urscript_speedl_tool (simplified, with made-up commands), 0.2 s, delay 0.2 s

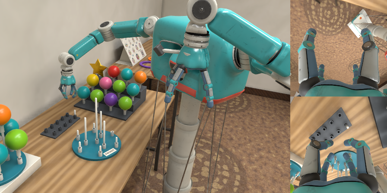R -389 674 1357, 1 100 -1, 98 -1 -21, 39, tips 0 -26 123, 27 0 123, 0 26 123, -27 0 123. L 134 279 624, 0 100 0, -63 0 78, 126, tips 0 73 123, 73 0 123, 0 -73 123, -73 0 123. Base. Camera 1602, 3 43 90, 100 -7 0

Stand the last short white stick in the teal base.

right: speedl(in_tool([0.083, 0.018, 0.151, 0.00, 0.00, 0.00]), a=5)
right: rq_move(175)
right: set_thumb([0.000, 0.000, 0.000])
right: set_index([0.000, 0.000, 0.000])
right: set_middle([0.000, 0.000, 0.000])
right: set_ring([0.000, 0.000, 0.000])
left: speedl(in_tool([0.000, 0.000, 0.000, 0.00, 0.00, 0.00]), a=5)
left: rq_move(0)
left: set_thumb([0.000, 0.000, 0.000])
left: set_index([0.000, 0.000, 0.000])
left: set_middle([0.000, 0.000, 0.000])
left: set_ring([0.000, 0.000, 0.000])
set_base([0.000, 0.000, 0.00])
